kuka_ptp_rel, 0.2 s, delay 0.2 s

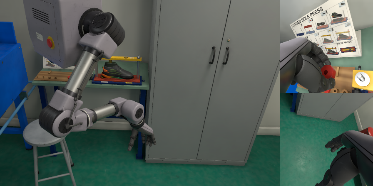R joints -50 6 130 0 -60 0, 142 -299 883, -28 -9 -96, 96 6 -29, 96, tips 15 -12 123, 26 105 124, 5 106 125, -16 106 122, -40 102 103. L joints 12 27 89 -11 -93 75, 465 549 1006, 0 2 -100, -17 -98 -2, 28, tips 15 -26 124, 22 -68 125, 5 -70 125, -12 -43 55, -28 -40 51. Torso joints 599. Base. Camera -503 -903 1691, 63 59 -51, 70 -71 4

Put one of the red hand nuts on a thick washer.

R: PTP_REL {A1 -0.04, A2 0.07, A3 0.00, A4 0.01, A5 0.02, A6 0.06}
L: PTP_REL {A1 3.02, A2 -2.41, A3 -3.87, A4 -2.45, A5 -0.11, A6 1.50}
L: GRIP(13.0)
